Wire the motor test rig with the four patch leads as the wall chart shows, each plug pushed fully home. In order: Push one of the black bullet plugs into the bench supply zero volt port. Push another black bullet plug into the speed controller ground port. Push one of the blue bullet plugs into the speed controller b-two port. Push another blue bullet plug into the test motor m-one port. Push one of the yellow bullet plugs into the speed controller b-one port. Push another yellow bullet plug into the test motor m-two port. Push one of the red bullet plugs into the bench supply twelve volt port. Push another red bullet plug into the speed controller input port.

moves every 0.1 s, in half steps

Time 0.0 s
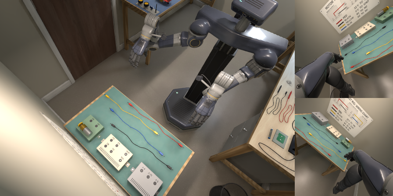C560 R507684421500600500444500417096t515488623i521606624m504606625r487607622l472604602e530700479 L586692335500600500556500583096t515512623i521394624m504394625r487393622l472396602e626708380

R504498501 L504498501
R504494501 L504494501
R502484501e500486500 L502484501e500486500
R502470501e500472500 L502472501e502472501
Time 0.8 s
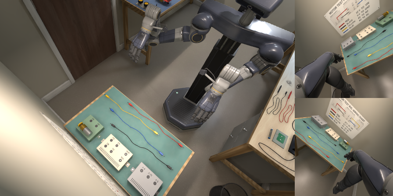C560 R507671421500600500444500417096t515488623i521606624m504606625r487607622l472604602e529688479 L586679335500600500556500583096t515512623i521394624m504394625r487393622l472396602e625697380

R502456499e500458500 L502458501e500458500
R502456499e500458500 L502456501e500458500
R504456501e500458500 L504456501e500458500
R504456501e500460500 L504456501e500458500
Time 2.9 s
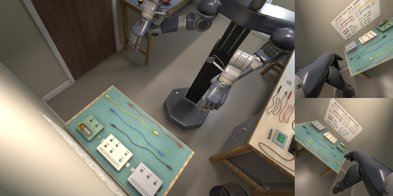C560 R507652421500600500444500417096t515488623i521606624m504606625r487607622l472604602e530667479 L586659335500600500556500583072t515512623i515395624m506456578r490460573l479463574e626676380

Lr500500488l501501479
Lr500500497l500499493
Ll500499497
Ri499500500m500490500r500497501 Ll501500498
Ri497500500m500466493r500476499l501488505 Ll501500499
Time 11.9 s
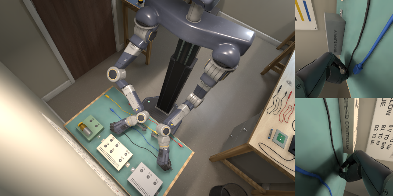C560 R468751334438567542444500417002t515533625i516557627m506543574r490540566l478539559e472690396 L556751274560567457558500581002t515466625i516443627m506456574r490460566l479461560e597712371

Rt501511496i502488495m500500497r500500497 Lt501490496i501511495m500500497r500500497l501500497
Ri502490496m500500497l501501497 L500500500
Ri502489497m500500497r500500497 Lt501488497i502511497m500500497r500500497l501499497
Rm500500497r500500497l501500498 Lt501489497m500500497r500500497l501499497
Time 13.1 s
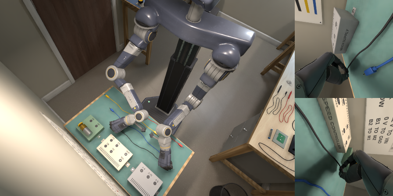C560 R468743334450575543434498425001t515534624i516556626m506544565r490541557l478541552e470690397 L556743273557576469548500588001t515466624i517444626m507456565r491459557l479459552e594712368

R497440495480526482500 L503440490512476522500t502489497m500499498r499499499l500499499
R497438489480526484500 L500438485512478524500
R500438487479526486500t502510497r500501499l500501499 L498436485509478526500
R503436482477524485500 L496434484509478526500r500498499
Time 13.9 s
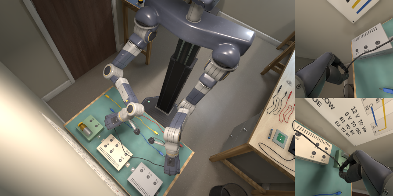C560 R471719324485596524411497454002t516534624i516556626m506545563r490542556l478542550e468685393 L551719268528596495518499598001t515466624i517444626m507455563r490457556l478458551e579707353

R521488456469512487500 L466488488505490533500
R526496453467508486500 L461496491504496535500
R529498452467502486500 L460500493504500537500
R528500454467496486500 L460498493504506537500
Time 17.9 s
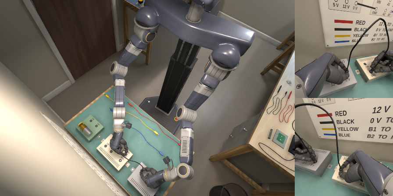C560 R490736290549575455436497424002t516534624i517556626m506545563r490542556l478542550e473698412 L517731265447574542564503577001t517466625i517444626m507455563r490457556l478458551e576699338

R501506502t503520493i503480491r500500501 L501504504t501480492i503520491m500501501r500500501l500500501
R501508502t503525490i504475487 L501508504t502474489i505525488
R501512502r500501500 L501514504
R504516501t503526489i502475487 L501516502i503526488m500499499r500500499
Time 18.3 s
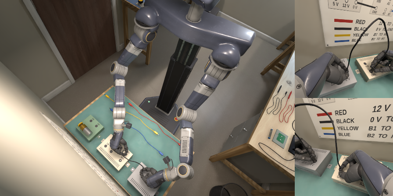C560 R490737290549575455436497424001t517534624i518555626m506545563r490543557l478542551e473699412 L517732265447574541564503576000t516465624i517444626m507456564r490457557l478458552e576700338

R504518501t503526490i503475488 L501518502l500500499
R501522502 L501524502
R503524503 L501528504
R504526501 L501530504
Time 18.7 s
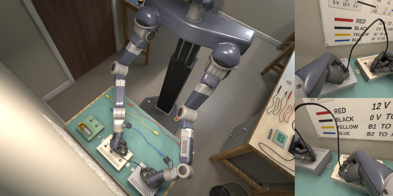C560 R490739290549574454435496424000t518535624i516556626m506545563r490543556l478542551e474699412 L517733265446574541564504577000t519465624i516444626m507455563r490457556l478458551e576699337

R504522499 Lt498475490
L501520502
Rt500525490r500500499l501500499
hold
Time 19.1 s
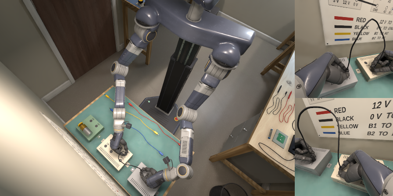C560 R490739290549574454435496424000t518535624i517555626m506545563r490543556l478542551e474699411 L517734265447574541564504577000t519465624i516445626m507455563r490457556l478458551e576699337

hold
hold
hold
hold
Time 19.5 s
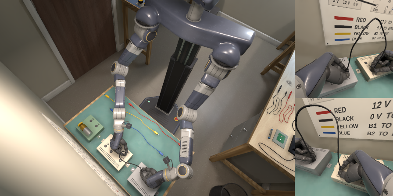C560 R490739290549574454435496424000t518535624i517555626m506545563r490543556l478542550e474699411 L517734265447574541564504577000t519465624i516445626m507455563r490457556l478458551e576699337

hold
R504518501t499523491 L501518504t499476490i505524488
R504510501t499511496i502488495 L501512504t499488496i502512495
R503504503t500499500i500501500e494494498 L501504504t500501500i500499500
R503498503505498504500t501498500i500502500e492494498 L503500503498500493500t500502500i500498500
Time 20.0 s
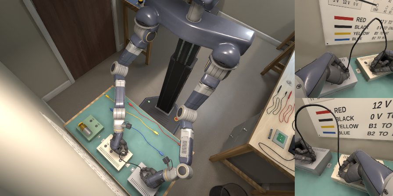C560 R490739290549574455435496424002t518534624i517556626m506545563r490543556l478542550e473698411 L517734265447574541564503577002t519466624i516444626m507455563r490457556l478458551e576699338

R500492506510498509500t500497500i499503500e496494493 L506494500493500490500t500503500i500497500
R495474509516500517500t500497500i500503500e491490487 L511482497486500483500t499503500i499497500
R492458514520500525500t499492500i499510499m500500502r500498502l500499502e483480480 L514470496480500477500t498508500i499490500m500501503r500501502l501501502
R494450519521500527500t498490500i499513499m500497504r500499504l500499503e478476475 L515464505476500474500t497511500i499487500r500501504l500501503
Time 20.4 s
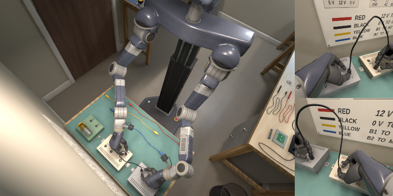C560 R488735292540584464436497423009t518529624i516561626m506545564r490543556l478542551e471696409 L519731263457584533564502576008t519470624i515439626m507455563r490457556l478459551e576701339

R497448526521500527500t497493500i499511500m500499507r500498507l501498506e479472473 L516460511477500472500t497507500m500501507r500503505l501503504
R501450540523500528500m500500504r500499506l500499503e479476479 L520462525477500472500m500501504r500501506l501501505
R503454555523500528500m500501506r500500504e481480488 L524466538477502472500t498500500m500501507
R501466573524500526500m500500505r500500502l501499503e483488501 L532476549479502473500t499500500m500500502r500500504l500500503
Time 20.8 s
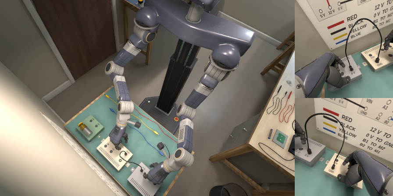C560 R487725301521595479437497423021t516522624i515572626m506544570r490541563l478540555e467692406 L524724267476596517565503576020t516478624i515428626m507457570r490459563l479461557e578704345

R496478586524500526500m500499503r500500502e485492514 L536484554478500475500m500500502
R489490595523500528500m500500502l501499503 L538492557478500475500m500500502r500500502l500500502
R486498598524500526500r500500502l500500502 L538496557479500473500
R484502597524500526500r500499501 L538502555479500473500
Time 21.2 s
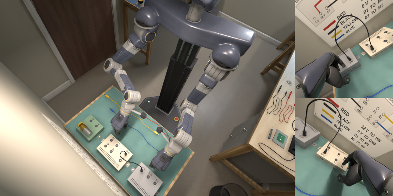C560 R484722321501600495436497423020t516522624i515572626m506543574r490541565l479539559e465692412 L533721279496600500565503576020t515478624i515428626m507457573r490460565l478461559e585709357

R482504597524500526500e488498534 L537504552480500475500m499500501
R483510595524500526500e485496535 L535510552481502473500
R479518594524500526500e487498538 L533516549479502473500
R472528588526500526500e488498540 L527526541479500473500
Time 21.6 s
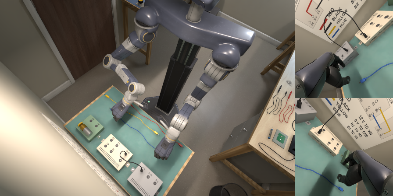C560 R479724342482598511437497423021t516522624i515572626m506543574r490540566l479539559e462692421 L541723289516597484566502575020t515478624i515428626m506457574r490459566l479461559e594712368

R462536579526500526500e485492537 L518534532479500473500
R456542564526500526500e483488528 L508542521477500472500
R456546552526500526500e487488515 L503548511477500472500
R463548539526500526500e492492500 L498548506476500474500
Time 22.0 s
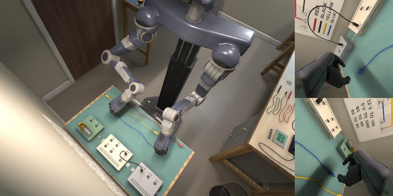C560 R469732358463588529437499422021t516522624i515572626m506543574r490540566l479539560e459690427 L545732294535588468566501575020t515478624i515428626m506457574r490459566l479461559e602712374

R471546527523500528500 L496546505476500474500
R483540516523500528500 L498540506479500473500
R493532508522500525500 L499532504478500475500
R499522504517500520500 L499522502483500480500
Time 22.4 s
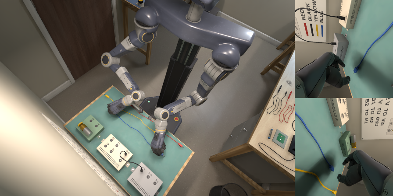C560 R463740362446572543437500422021t516522624i515572626m506543574r490540566l479539560e460691422 L544740294551572454566500575020t515478624i515428626m506457574r490459566l479461559e603712374

R503512503511500512500 L499512502489500488500
R502504501505500506500
L501500502
hold
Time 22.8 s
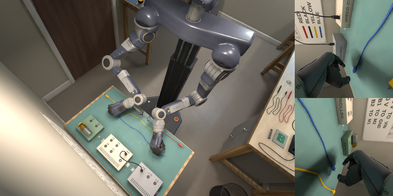C560 R463742362442567547437500422021t516522624i515572626m506543574r490540566l479539560e461691419 L544742294555567450566501575020t515478624i515428626m506457574r490459566l479461559e603712374

hold
L502500501
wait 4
L502500501501500498500
L502502501
hold
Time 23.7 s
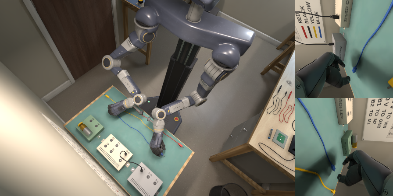C560 R463742362442567547437500422021t516522624i515572626m506543574r490540566l479539560e461691419 L544742294556567451566500575020t515478624i515428626m506457574r490459566l479461559e603712374

hold
hold
R502518501500502500500t500505500i500494500 L502516501t500495500i500506500
R502536501 L502532501498500501500
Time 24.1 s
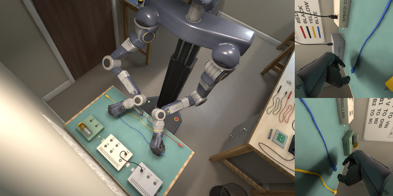C560 R463745362443567547436500423017t516524624i515569626m507543574r490540566l479539560e462692419 L544745294556567451566500575017t515475624i515430626m506457574r490459566l479461559e603712374

R504536501499502502500i500494500 L502536499t500495500i500507500
R504528501t499504500i500494500 L502530501t499496500i500507500
R502520501t499504500i500494500 L502520501t499496500i500507500
R502512501i500494500 L501512502t500496500i501507500
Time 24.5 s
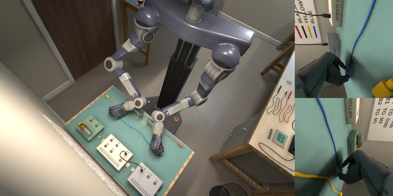C560 R463751362443567548436500423008t515530624i515562626m507543574r490540566l479539560e465694418 L544751293556567450566501575007t515470624i515439626m506457574r490459566l479461559e603712374

Rt500504500i501493500 Lt500496500i501507500
Rt500504500i501493500 Lt500496500i501507500
Rt500504500i501492499 Lt500495500i501508499
Rt500504500i501491499 Lt500497500i501506499
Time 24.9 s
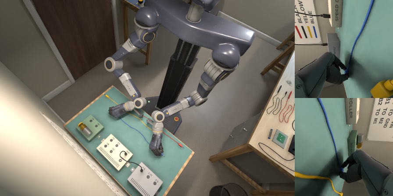C560 R463751362442567547436499423003t515533625i516558627m507543574r490540566l479539560e465694418 L544751294555567450566501575002t515467625i516443627m506457574r490459566l479461559e603712374

Rt500501500i501495499 Lt501496498i501508497
Rt501505498i502491497m500500499r500500499l500500499 Lt501493497i502511496m501500497r500500497l500500498
Rt501509497i502487496m500500497r500500497l500500497 Lt501491497l501500497
Rt501510497i502486495l501500497 Lt501494498i501506498m500500497
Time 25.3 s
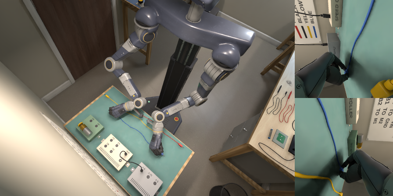C560 R463751362442567547436499423001t515534624i516556627m507543572r490540564l479539558e465694418 L544751294555567450566501575001t515467624i516445626m507457571r490459563l479461557e603712374

Rt501510497m500500497r500500497 Lt501493499i501507498m500500497r500500497l501499498
Rm500500497r500500497l501501497 Lt501492498i501508497m500500497l500500498
R501498502501500498500t501511497m500500497 L502498501502498501500t501495499i501506498m500500497r500500497l500500498
R499490504497504495500m500500497r500500497 L502490501503494503500m500499498r499499498l500500498
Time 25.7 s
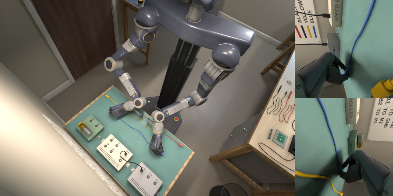C560 R463751362443567548436500423001t515534624i516556626m507543569r490540561l479540554e465694419 L544751294556567452565500576002t515467624i516444626m506457568r490459560l479460555e603712374

R497476503492510493500t501508498i502489497m500500497r500500497l500500498 L500476500506490508500l500499499
R493460502487518488500t500506499i501493498m500500497e490492512 L496460499510482515500r500499500
R489450503484524485500t500505499m500501498r499501499l500501499 L494450500513476519500
R482444505482526484500t501506498i501494498m500501500r499502500l500501500 L489444501513476520500
